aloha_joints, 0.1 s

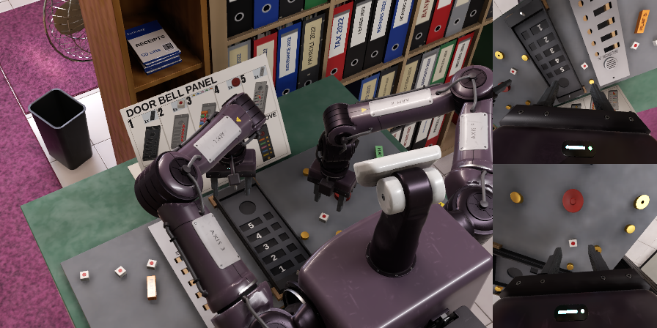R joints 103 48 -118 111 -70 1 35, 435 -212 88, 0 0 -100, -89 -46 1, 51. L joints 117 7 -120 82 -67 30 133, 524 20 198, 0 0 -100, 52 86 0, 63. Torso joints 812. Base. Camera -305 503 1441, 54 -34 -77, -54 -84 0
[2.044, 0.121, -2.093, 1.439, -1.176, 0.521, 2.326, 0.57, 1.796, 0.830, -2.057, 1.943, -1.224, 0.024, 0.604, 0.47, 0.812, 0.000, 0.000, 0.000]

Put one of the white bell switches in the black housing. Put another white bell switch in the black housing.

[1.995, 0.124, -2.199, 1.459, -1.039, 0.474, 2.040, 0.40, 1.774, 0.811, -2.057, 1.937, -1.202, 0.008, 0.624, 0.30, 0.812, 0.000, 0.000, 0.000]
